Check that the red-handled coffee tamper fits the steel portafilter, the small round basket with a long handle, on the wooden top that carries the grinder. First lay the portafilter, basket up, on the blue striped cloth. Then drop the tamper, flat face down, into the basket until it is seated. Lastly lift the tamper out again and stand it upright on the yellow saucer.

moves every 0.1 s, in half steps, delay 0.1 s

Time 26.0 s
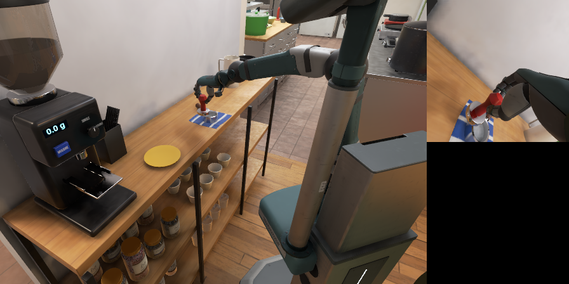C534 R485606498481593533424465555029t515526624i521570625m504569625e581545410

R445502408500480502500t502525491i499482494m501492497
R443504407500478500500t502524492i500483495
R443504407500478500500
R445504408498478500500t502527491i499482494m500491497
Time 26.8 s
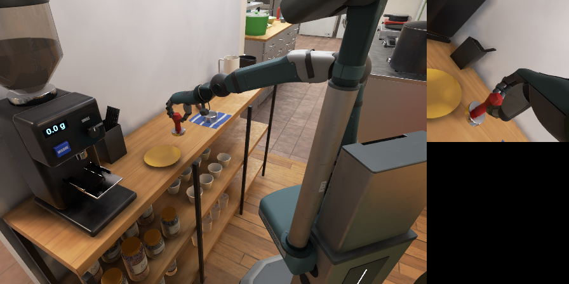C534 R462608460471592525411464529029t515525624i522569625m503569625e581545406

R448512411500480500500
R456518423498482500500
R466522441498488502500
R480520463500492502500
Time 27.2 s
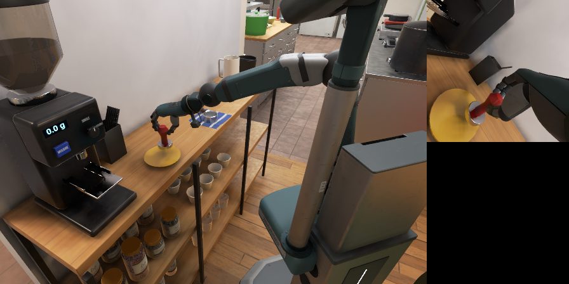C534 R452612444468593521408465516029t515525624i522569625m503569625e577545406

hold
R499500494
R500498498
hold
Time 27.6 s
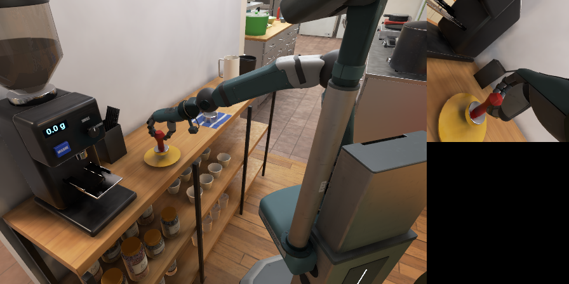C534 R450614440467592520408464514029t515525624i522569625m503569625e574546406

R500504500
R502512500498502502500
R502518500
R502516500
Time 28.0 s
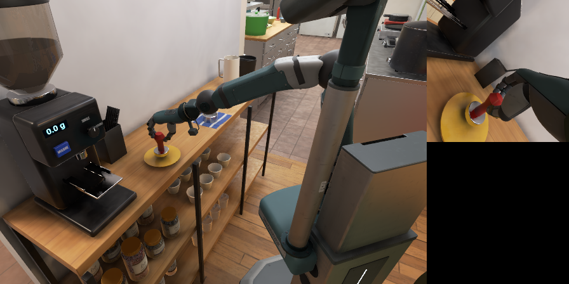C534 R450616440467592519408464515029t515525624i522569625m503569625e574546406

R502512500t503527491m501491497
R502510500
R502508500498502502500
hold
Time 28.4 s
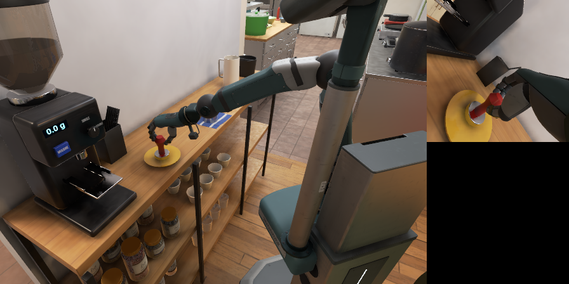C534 R450619440467592519408464516029t515525624i522569625m504569625e573546406

R502498500500500500500
hold
hold
R502500500t501514497i499490498m500496499
Rt499500500i500499500m500499500
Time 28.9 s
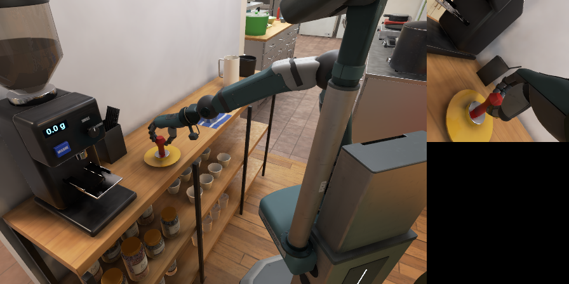C534 R450620441467592519408464516029t515525624i522569625m504569625e573546406

Rt500498500i500502500m500502500
Rt500496500i500504500m500504500
R500500498t500490500i500510500m500511500
Rt500485500i500515500m500515500
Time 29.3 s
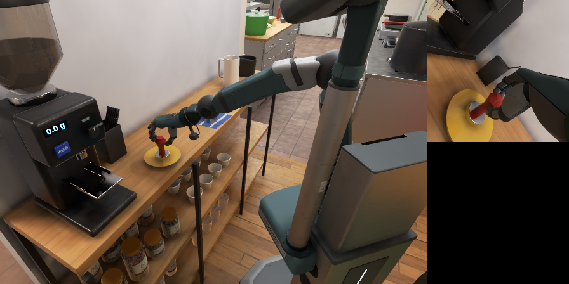C534 R451620441467592519408463516036t515521624i522573626m503572625e573546406

R500500500t500489500i499510500m501510500
Rt500495500i499504500
hold
hold
R502492498
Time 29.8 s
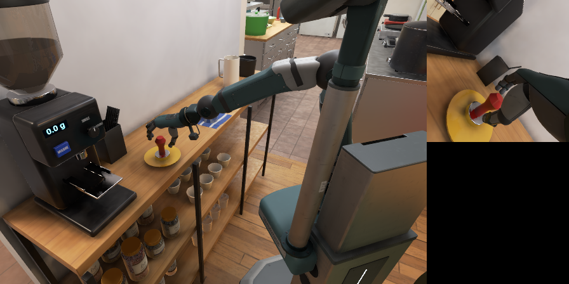C534 R450620440467592519408464516060t515509624i521585626m504584625e573546406

R505478497
R510460494
R514442493
R527434490
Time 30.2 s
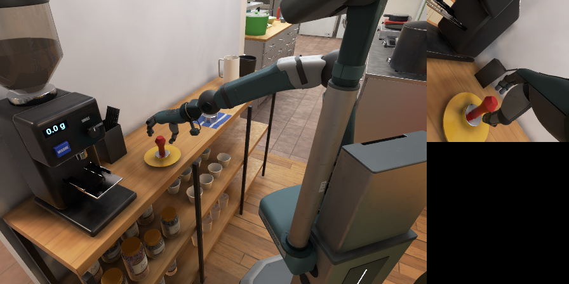C534 R452614440467592519408464516060t515509624i521585626m504584625e575545405

R544432485
R559440482
R568450480
R566464482
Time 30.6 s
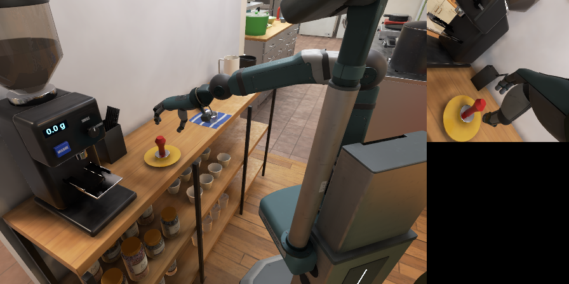C534 R462600436466592519408463516060t515509624i521585626m504584625e588544402

R552472487
R532482493
R515494497
hold
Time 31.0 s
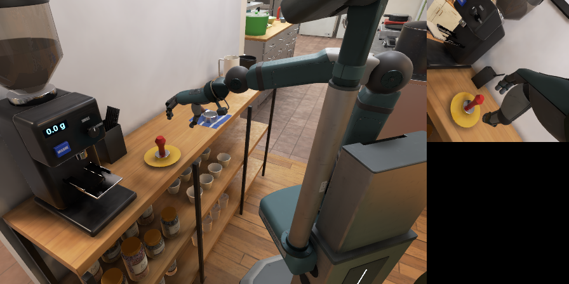C534 R472595434466592519408463516060t515509624i521585626m504584625e600545398

hold
hold
hold
hold
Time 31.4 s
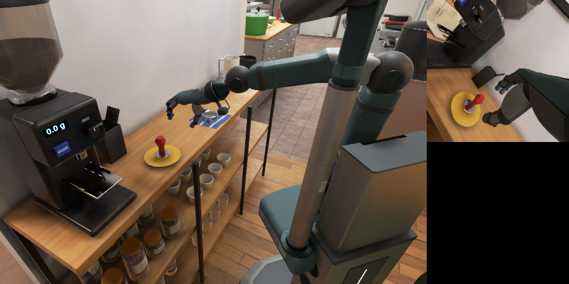C534 R472595434467592519408464516060t515509624i521585626m504584625e600545398

hold
hold
hold
hold
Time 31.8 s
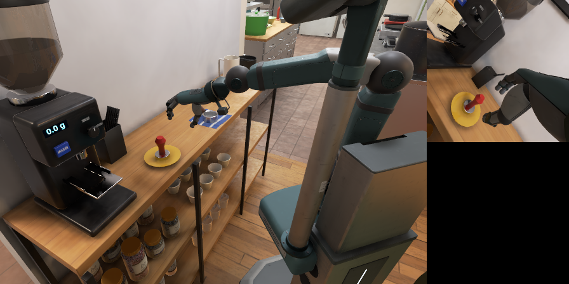C534 R472595434467592519408464516060t515509624i521585626m504584625e600545398

done
